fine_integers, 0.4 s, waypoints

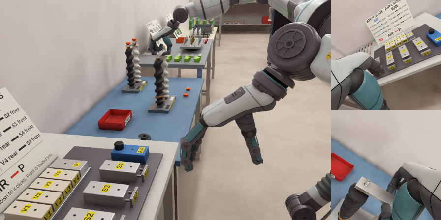R 695 -744 302, -1 0 -100, 98 -21 0, 10, tips 24 35 133, 27 78 135, 9 54 88. L 543 345 329, 0 0 -100, -100 0 0, 119, tips 22 14 152, 30 -130 154, 6 -130 154. Base. Camera 649 850 664, 2 -92 -40, -100 0 -4
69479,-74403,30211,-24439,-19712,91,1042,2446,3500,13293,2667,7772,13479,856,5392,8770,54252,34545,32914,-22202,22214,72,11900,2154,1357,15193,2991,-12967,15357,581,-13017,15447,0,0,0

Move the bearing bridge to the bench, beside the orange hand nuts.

69465,-74403,31639,-24432,-19716,94,0,2538,4456,12984,2826,6787,13079,857,5391,8175,54262,34552,32909,-22202,22214,73,11900,2154,1356,15194,2991,-12967,15357,582,-13017,15447,15,2,1
